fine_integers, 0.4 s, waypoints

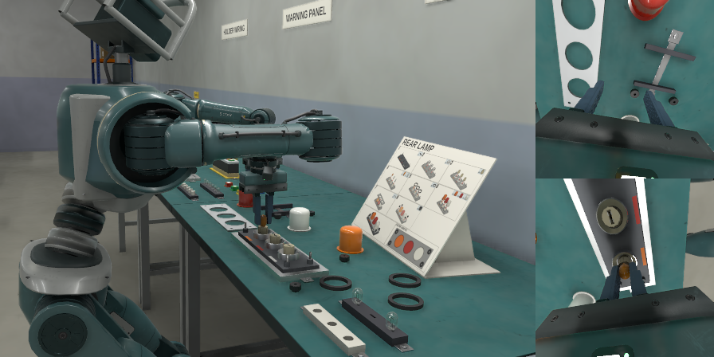R 365 33 67, 2 0 -100, -100 1 -2, 17. L 463 292 87, 1 0 -100, 100 0 1, 70. Base. Camera -112 -1163 419, 37 91 -19, 93 -37 2
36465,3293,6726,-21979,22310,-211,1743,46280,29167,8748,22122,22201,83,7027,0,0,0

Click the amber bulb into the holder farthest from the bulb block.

36467,3288,5823,-22011,22334,-157,963,46404,29215,8620,22132,22210,46,7027,-7,10,2
